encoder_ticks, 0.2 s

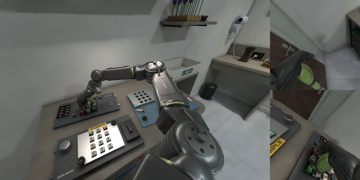R joints 101 54 -109 84 120 -50 -39, 546 -247 40, 0 0 -100, 54 84 0, 8, tips 16 32 124, 16 63 125, 6 45 63, -10 42 56, -22 41 51. L joints 16 86 22 110 87 -92 19, 385 445 226, 0 0 -100, -100 0 0, 96, tips 15 12 123, 21 -106 124, 4 -106 125, -13 -107 122, -28 -104 102. Torso joints 291. Base. Head -54 35. Camera 72 -71 477, 48 -66 -58, -81 -58 0
3195,2665,809,3008,3415,1484,1606,8,16,32,124,16,63,125,6,45,63,-10,42,56,-22,41,51,2232,3032,2301,3305,3043,996,2266,96,15,12,123,21,-106,124,4,-106,125,-13,-107,122,-28,-104,102,291,0,0,2048,1430,2448

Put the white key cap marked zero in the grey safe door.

3196,2665,810,3008,3415,1483,1606,11,15,30,124,15,65,125,6,45,63,-10,42,56,-21,41,51,2232,3032,2301,3305,3043,997,2267,96,15,12,123,21,-106,124,4,-106,125,-13,-107,122,-28,-104,102,291,0,0,2048,1430,2448
